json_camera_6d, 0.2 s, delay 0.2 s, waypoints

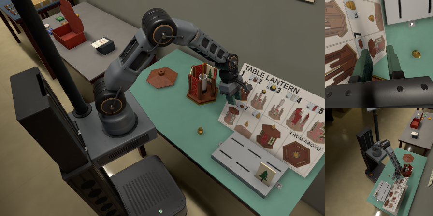R 319 -39 1037, 33 79 52, -73 56 -39, 28. Base. Camera 1754, -11 -66 -74
{"arm": {"position": [0.319, -0.039, 1.037], "rotation": [0.600, 0.247, -0.761, -0.729, 0.560, -0.394], "gripper": 0.028}, "base": [0.000, 0.000, 0.000]}

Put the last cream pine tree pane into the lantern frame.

{"arm": {"position": [0.341, 0.037, 0.975], "rotation": [0.594, 0.251, -0.765, -0.734, 0.558, -0.387], "gripper": 0.028}, "base": [0.000, 0.000, 0.001]}
